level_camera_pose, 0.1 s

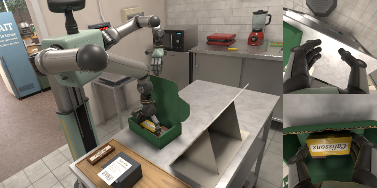R -22 602 828, 1 100 0, -65 0 76, 106, tips 0 -64 145, 23 59 147, 0 59 147, -23 59 147. L 70 431 1218, -8 99 -15, 41 17 89, 46, tips 0 33 145, 23 -31 146, 0 -31 147, -23 -31 146. Base. Camera 1516, -5 44 90, 99 11 0
R495651457501600500435500576106t500500500i500500500m500500500r500500500 L518608555492599485541517589046t500500500i500500500m500500500r500500500 B500500500

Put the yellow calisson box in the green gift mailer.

R494652457501600500435501576091t500512502i500493501m500493501r500493501 L517608555i500501500m500499500
